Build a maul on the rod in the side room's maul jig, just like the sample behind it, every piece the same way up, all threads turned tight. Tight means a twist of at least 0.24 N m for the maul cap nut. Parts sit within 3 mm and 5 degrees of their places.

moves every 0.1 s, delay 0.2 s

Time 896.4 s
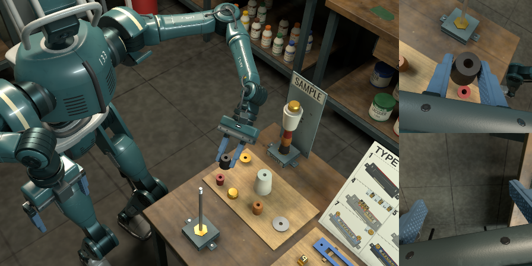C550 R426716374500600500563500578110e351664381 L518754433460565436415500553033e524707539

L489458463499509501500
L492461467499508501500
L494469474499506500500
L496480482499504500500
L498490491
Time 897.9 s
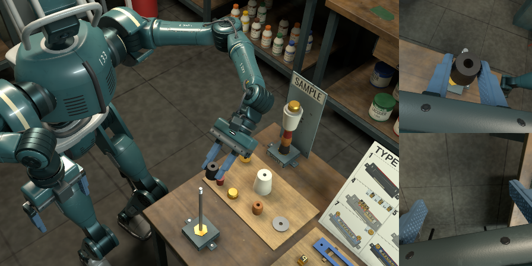C550 R426716374500600500563500578110e351664381 L507728405448564444427500568033e522699510

L489505488e497500489
L494507494e499503494
L498507497e500503497
L499506499e500502499
L500505500
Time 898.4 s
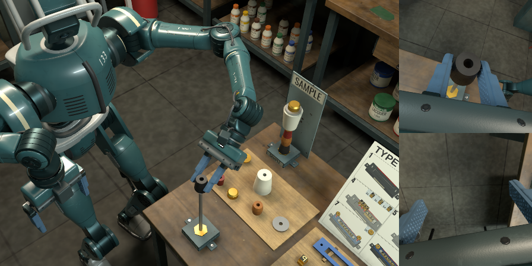C550 R426715374500600500563500578110e351664381 L501732399448564444427500568033e520699505

L500504500
hold
hold
hold
L500507500
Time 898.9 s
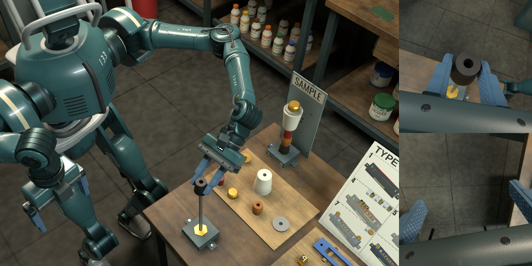C550 R426716374500600500563500578110e351664381 L501734399448564444427500568033e520700505

L500516500
L500530500
L501540501
L501545500
L501547500
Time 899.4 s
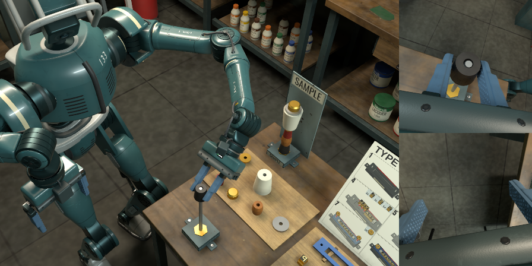C550 R426716374500600500563500578110e351664381 L501746399448564444427500568033e521706505

L500548500
L501547500e497524496
L500547500e496522494
L501546500
L501540500
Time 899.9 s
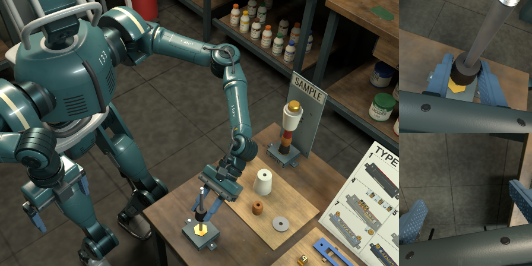C550 R426716374500600500563500578110e351664381 L501771399448564444427500568033e520719503

L501530499
L501519500
L501509500
L501503500
hold
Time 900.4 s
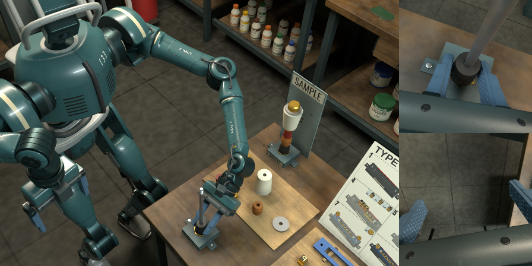C550 R426716374500600500563500578110e351664381 L501785399447564444427500568033e518728501

hold
L500500500
hold
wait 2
L500500500500500500521
hold
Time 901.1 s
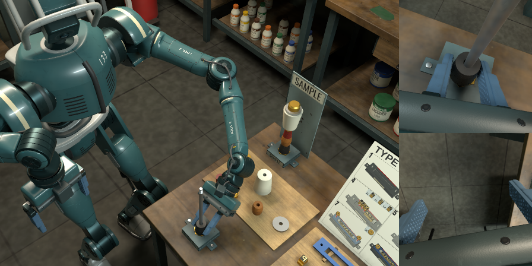C550 R426716374500600500563500578110e351664381 L501785399448564444427500568033e518728501

hold
L500500500
hold
hold
L501499501
L504497503
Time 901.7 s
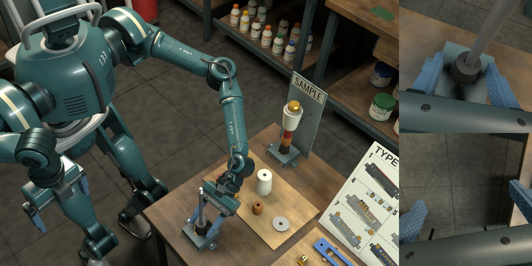C550 R426716374500600500563500578110e351664381 L501785399448564444427500568054e518728501

L508493507501499500500
L513488512502497500500
L517486514504493500497
L519487514508487499500
L519490512511481498500
